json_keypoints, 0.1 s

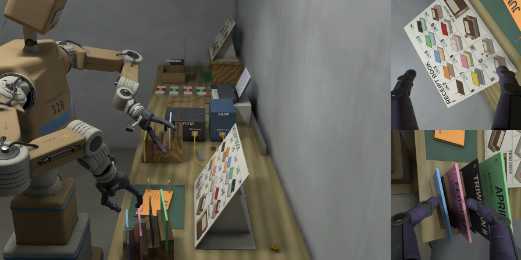R 344 -274 171, 33 36 -87, 94 -8 32, 43, tips 0 -36 146, 0 24 147. L 443 73 234, 74 -45 -49, -26 49 -84, 126, tips 0 75 146, 0 -74 146. Base. Camera 510 -1379 859, 2 93 -37, 100 -1 2
{"right": {"points": [305.3, -317.1, 275.8, 314.8, -270.9, 161.0, 374.0, -276.2, 180.9], "thumb": [0.0, -35.8, 146.0], "index": [0.0, 23.5, 146.7]}, "left": {"points": [354.3, 127.6, 293.3, 424.6, 108.6, 173.2, 462.3, 37.8, 295.2], "thumb": [0.0, 74.7, 146.1], "index": [0.0, -74.1, 146.3]}, "base": [0.0, 0.0, 0.000]}

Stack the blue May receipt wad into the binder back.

{"right": {"points": [297.8, -350.5, 257.7, 319.1, -312.1, 143.6, 362.2, -311.8, 161.3], "thumb": [0.0, -23.8, 146.0], "index": [0.0, 18.5, 146.7]}, "left": {"points": [354.0, 127.2, 293.2, 424.4, 108.2, 173.1, 462.1, 37.5, 295.2], "thumb": [0.0, 75.0, 145.3], "index": [0.0, -73.6, 146.1]}, "base": [0.1, -0.1, 0.000]}
